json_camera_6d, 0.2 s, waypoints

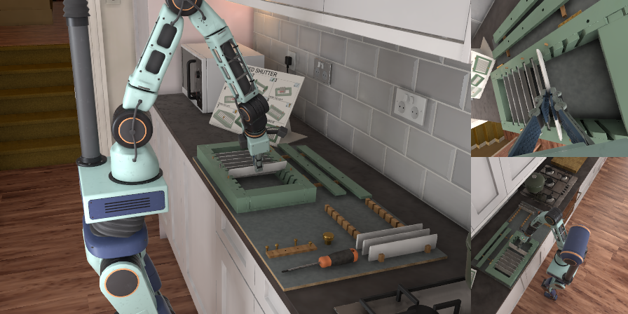R 72 26 1650, 8 58 81, 27 77 -58, 5. Base. Camera 712, 1 -93 -36
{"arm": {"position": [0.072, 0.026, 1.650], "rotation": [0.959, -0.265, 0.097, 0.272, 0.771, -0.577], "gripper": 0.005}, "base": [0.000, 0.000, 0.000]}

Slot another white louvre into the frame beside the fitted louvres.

{"arm": {"position": [0.071, 0.036, 1.663], "rotation": [0.959, -0.257, 0.122, 0.279, 0.768, -0.577], "gripper": 0.000}, "base": [0.000, 0.000, 0.000]}
